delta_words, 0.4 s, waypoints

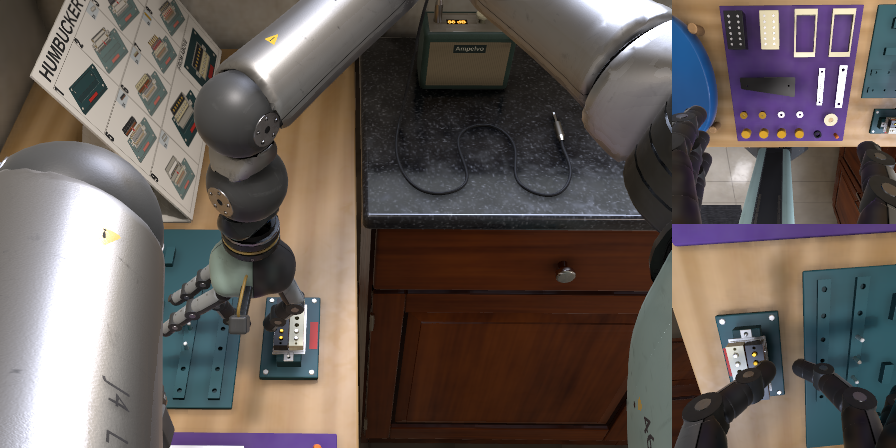R -98 706 471, -5 100 0, -100 -5 0, 14, tips 0 -16 145, 23 102 129, 0 15 147, -23 98 133. L -156 513 193, 0 100 0, 10 0 100, 126, tips 0 76 145, 23 -74 147, 0 -74 147, -23 -74 147. Base. Camera 769, 0 75 66, 100 0 0

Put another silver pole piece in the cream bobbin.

R left 77 down 11 near 3 tipaway 0t500500500i500500500m500500500r500504496 L right 0 tipaway 0 B500500500
